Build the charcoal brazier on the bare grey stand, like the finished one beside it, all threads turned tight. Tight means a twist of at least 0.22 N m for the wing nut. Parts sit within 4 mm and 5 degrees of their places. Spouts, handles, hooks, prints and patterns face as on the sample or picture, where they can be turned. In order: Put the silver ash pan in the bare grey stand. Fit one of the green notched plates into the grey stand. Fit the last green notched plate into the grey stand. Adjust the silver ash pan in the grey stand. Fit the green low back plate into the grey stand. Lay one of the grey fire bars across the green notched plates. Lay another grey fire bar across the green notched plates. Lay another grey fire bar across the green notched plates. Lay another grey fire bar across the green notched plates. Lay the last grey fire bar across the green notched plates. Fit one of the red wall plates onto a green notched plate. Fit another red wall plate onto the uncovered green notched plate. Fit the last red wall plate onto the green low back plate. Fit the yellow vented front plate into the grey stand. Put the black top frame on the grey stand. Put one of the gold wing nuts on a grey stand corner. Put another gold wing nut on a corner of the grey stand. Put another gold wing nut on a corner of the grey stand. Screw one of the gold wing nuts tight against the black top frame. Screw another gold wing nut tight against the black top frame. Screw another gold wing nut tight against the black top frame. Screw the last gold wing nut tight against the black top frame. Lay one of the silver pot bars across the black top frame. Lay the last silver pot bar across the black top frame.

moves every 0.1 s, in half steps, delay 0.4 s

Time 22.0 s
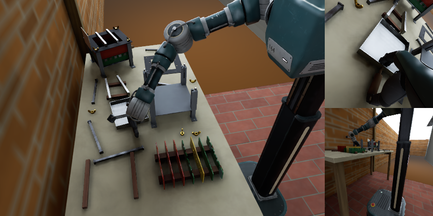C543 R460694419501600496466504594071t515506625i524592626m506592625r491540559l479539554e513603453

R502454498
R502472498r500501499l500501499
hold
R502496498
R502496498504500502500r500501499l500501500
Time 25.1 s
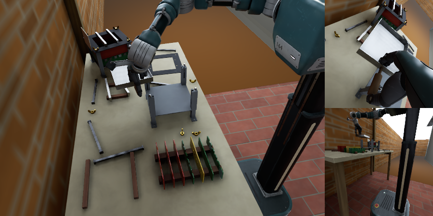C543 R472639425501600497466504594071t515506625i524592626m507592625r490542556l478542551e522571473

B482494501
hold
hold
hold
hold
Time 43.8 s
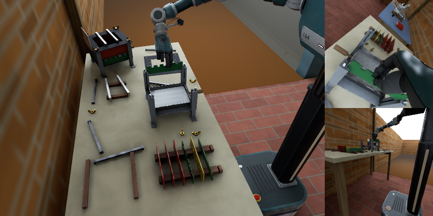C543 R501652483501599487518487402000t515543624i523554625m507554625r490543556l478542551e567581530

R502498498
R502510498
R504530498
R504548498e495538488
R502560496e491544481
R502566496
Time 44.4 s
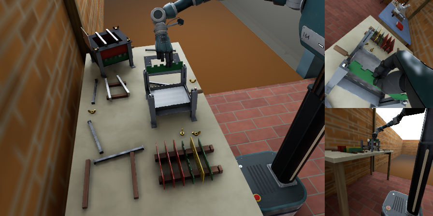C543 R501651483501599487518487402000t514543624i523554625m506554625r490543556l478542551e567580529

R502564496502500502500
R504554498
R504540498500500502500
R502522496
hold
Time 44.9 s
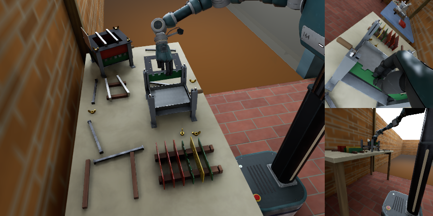C543 R501665483501599487518487402000t514543624i523554625m506554625r490543556l478542551e565589526

hold
R504498498
hold
Rt502522490i498489495m499488493
R504498500t501500500i500499500m500499500
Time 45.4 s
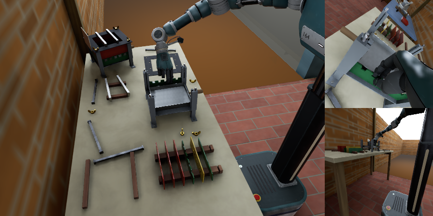C543 R500675483500599488518488402000t514543624i523554625m506554625r490543556l478542551e564594523

R502498502t500499500i500501500m501501500
R502498504t500499500i500502500m501502500
R502498504t500499499i500502499m500502499
Rt500498499i500502499m500502499
Rt500493500i500506500m500506500r500498504l501498502
Rt501493500i500506500m501506499l500499503
Ri500504500m501504500r500498507l501498505
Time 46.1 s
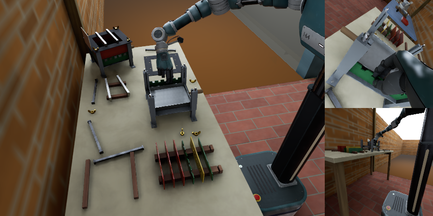C543 R500675483500599488518488402001t514540625i523556626m506556626r490543556l478542551e564594523

R504488496t501498500i500499500m501499500l500499504
R504468496r500500504
R505452486500504500500m500498500r500500502l500500502
R509446465502514500500i500499500r500500502
R513460437502524500500l501500502
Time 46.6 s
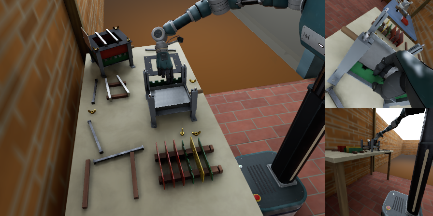C543 R500675484500599488518488402015t515533624i524563625m506563625r490541560l478540554e564594523

R515482415502532500500
R516498403502536500500r500500501
R518506401502538500500
R518508399500540500500e487484489
R518508401500540500500e474474476
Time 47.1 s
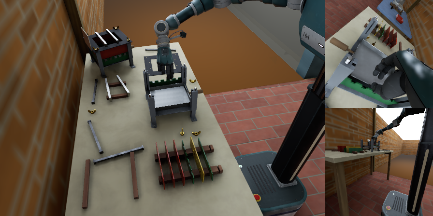C543 R502664477499599489509489401013t515533624i524561625m507561625r490541565l478540558e568588529

R516508405502536498500e465464463
R515508413502532498500e458452450
R514506423500530500500
R512504445500524500500
R509502467500516498500
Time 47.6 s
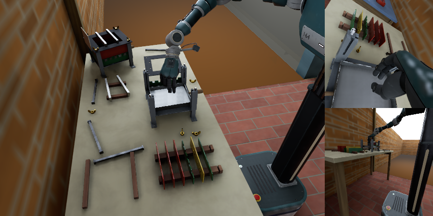C543 R505666451496600491474491404013t515533624i524561625m507561625r490541566l479540559e565584527

R516504471500508496500e488496477
R518504473500506496500e506554521
R503502482500510502500
R497500486502512504500
R502500478502510502500e507544511
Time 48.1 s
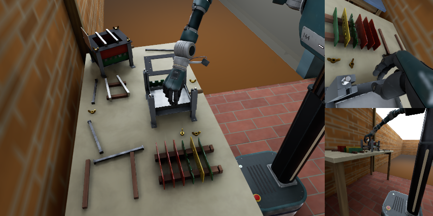C543 R507668434495600493453491412013t515533624i524561625m507561625r490541566l479540559e554567509

R506502474500510500500e507546509
R506502472500510500500e504540500
R510506449502518500500e496548480
R515512419502530500500
R516510399500538500500
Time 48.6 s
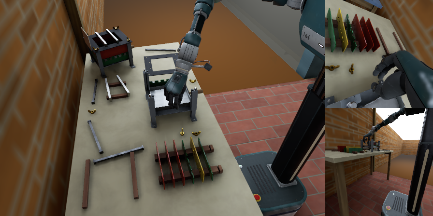C543 R508668428495600494446492416013t515533624i524561625m507561625r490541566l479540559e555578513

R514510397500540500500
R514510401502540500500e482548404
R516512403502538498500e484538396
R516512401500538498500e493540389
R516512401500538500500e501538386
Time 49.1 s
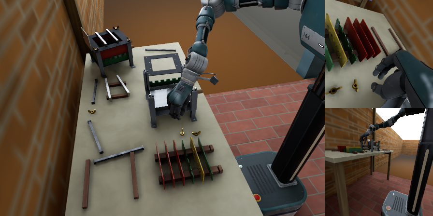C543 R511671412495600496429493430013t515533624i524561625m507561625r490541566l479540559e554594505

R516514403500538500500e508530380
R515516409500536500500
R512516427500528500500
R510514447502520500500
R506508472500512500500
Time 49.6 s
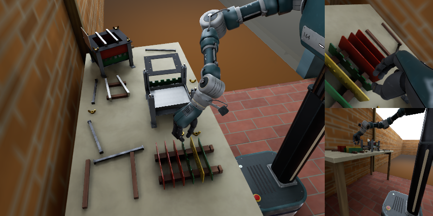C543 R514674386496600498409495459013t515533624i524561625m507561625r490541566l479540559e551605477

R505504490500504500500
hold
hold
R502498500
hold
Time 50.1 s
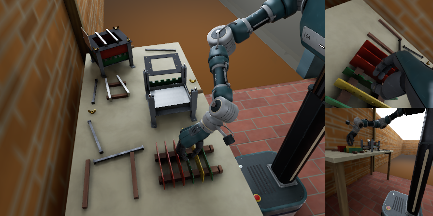C543 R517678368496600499402496482013t515533624i524561625m507561625r490541566l479540559e556611454

hold
R500500502
hold
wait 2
R502512496
R500524496
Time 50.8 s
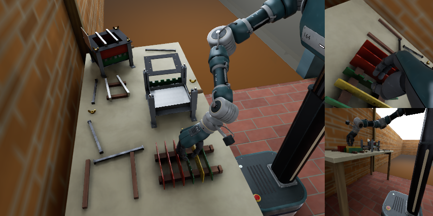C543 R517678369496600500402496482013t515533624i524561625m507561625r490541566l479540559e556611454

R500532496
R500532498500500502500
R502530498
R502524500
R500516502
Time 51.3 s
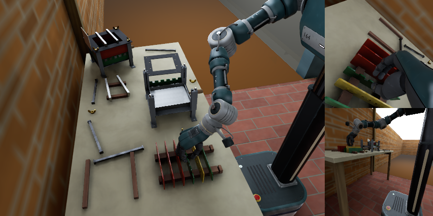C543 R517681368496600500402496482013t515533624i524561625m507561625r490541566l479540559e557612453

R498510502m500505502
Rm500506502
Rm500507502
Ri500499500m500503502
Rt500504500i500496500m500498501
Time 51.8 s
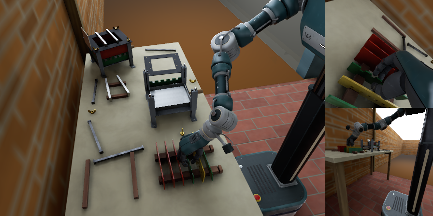C543 R517687368495600499402495482011t515533624i524561625m506557624r490541566l479540559e559615452

Ri500496500
Rt500504500i500495500m500497501
Rt500504500i500495500m500502501
Rt500500501i500495500
Rm501500500
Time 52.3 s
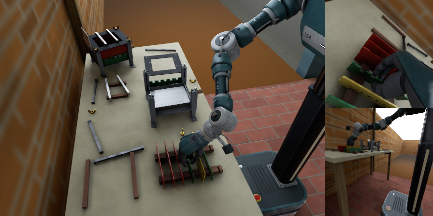C543 R517688368494600499402494482007t515535624i524559625m506554624r490541566l479540559e559616451

Rt501513495i499495497m500493497r500500499
Rt503530485i497488493m499486492r500500497l500500498
Rt506542474i495481489m498480487
Rt506540476r500500497l501500497
Rr500500497
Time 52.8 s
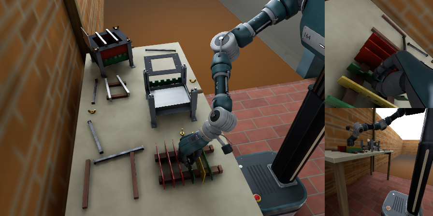C543 R517688368495600499402495482001t515536625i524553626m506552625r490541566l479540559e559616452

Rl501501498
Rr500500497l500500498
hold
Rr500501497l500500498
R502482498
R502462500
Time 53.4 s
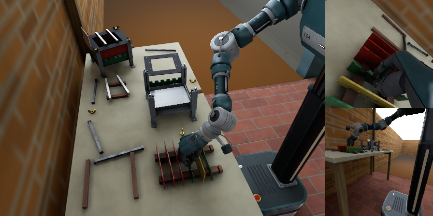C543 R516688368495600499402495482000t515540623i523552624m506551624r490540561l479540555e559616452

R501440510500494500500t506538477m498480487r500501498l500501498
R500428524500486500500
R497426538500474500500
R496436550500466502500r499501499l500501499e471458584
R495448558498462502500e477458590
R495458558498462500500e485462589
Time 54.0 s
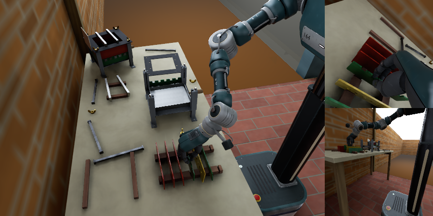C543 R516681369495600499402495480000t515540623i523552624m506551624r490541558l479540552e557613455

R495462558500462500500e491462586
R495462556500460502500e496460580
R495462556500460502500
R495462556498462500500
R494464556498462500500
